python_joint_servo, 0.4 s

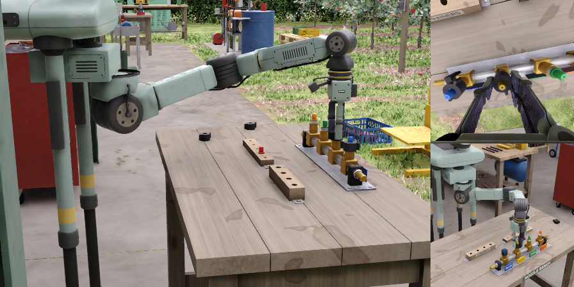R joints -38 102 79 69 82 104 150, 835 29 116, 0 0 -100, 4 100 0, 33. Torso joints 606. Base. Camera 473 -1619 518, 1 97 -26, 100 -1 -1
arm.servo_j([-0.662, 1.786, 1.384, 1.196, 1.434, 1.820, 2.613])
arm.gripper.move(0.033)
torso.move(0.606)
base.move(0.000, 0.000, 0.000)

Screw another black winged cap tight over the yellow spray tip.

arm.servo_j([-0.662, 1.781, 1.378, 1.198, 1.440, 1.822, 2.816])
arm.gripper.move(0.043)
